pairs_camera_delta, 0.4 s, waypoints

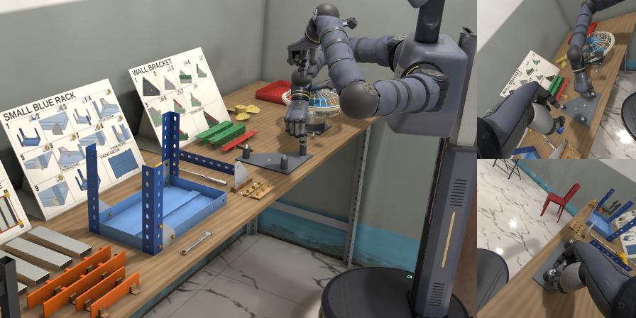R 217 -59 2164, 10 95 29, -30 31 -90, 7, tips 15 31 124, 15 63 125, 7 42 72, -10 41 63, -21 39 57. L 198 -250 1925, -5 92 39, 42 38 -83, 8, tips 15 -30 124, 15 -64 126, 6 -44 74, -10 -40 66, -22 -39 60. Base. Camera 1638, 5 -92 -39

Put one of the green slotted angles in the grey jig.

R: position x=+2 y=-21 z=-9 grip=+1 thumb thumb_x=+0 thumb_y=+0 thumb_z=+0 index index_x=+0 index_y=+0 index_z=+0 middle middle_x=+0 middle_y=+1 middle_z=+2 ring ring_x=+0 ring_y=-1 ring_z=+2 little little_x=+0 little_y=+0 little_z=+2 | L: position x=+0 y=+0 z=+0 grip=+1 thumb thumb_x=+0 thumb_y=+0 thumb_z=+0 index index_x=+0 index_y=+0 index_z=+0 middle middle_x=+0 middle_y=+0 middle_z=+0 ring ring_x=+0 ring_y=+0 ring_z=+0 little little_x=+0 little_y=+0 little_z=+0 | base forward=+0 left=+0 turn_left=+0.0
